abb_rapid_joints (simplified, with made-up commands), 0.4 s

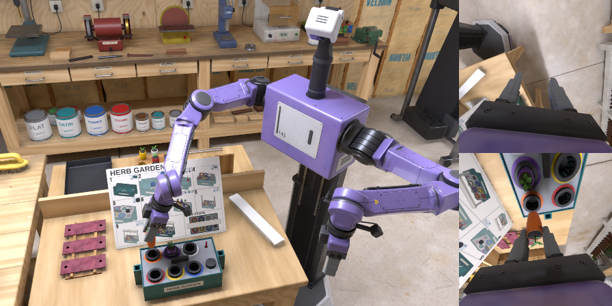R joints 99 9 57 56 -66 -74 98, 690 -120 185, 33 -18 -93, 47 88 0, 30. L joints 141 81 46 114 -43 -115 10, 431 386 313, 0 0 -100, 85 53 0, 54. Torso joints 841. Base. Camera 1116 675 1152, -57 -58 -59, -74 68 4
T_ROB_R: MoveAbsJ [98.5,8.8,56.7,55.8,-65.9,-74.0,97.7], v10, fine, tool0;
T_ROB_R: g_MoveTo 30.4;
T_ROB_L: MoveAbsJ [141.0,80.8,46.4,113.9,-42.6,-114.8,10.3], v10, fine, tool0;
T_ROB_L: g_MoveTo 54.5;
Set_torso [841.3];
Set_base [0.0,0.0,0.0];

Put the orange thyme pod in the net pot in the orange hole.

T_ROB_R: MoveAbsJ [93.4,7.2,54.9,52.7,-69.5,-68.9,97.7], v150, fine, tool0;
T_ROB_R: g_MoveTo 27.4;
T_ROB_L: MoveAbsJ [141.4,80.8,46.6,113.8,-42.1,-115.4,10.6], v10, fine, tool0;
Set_torso [838.2];
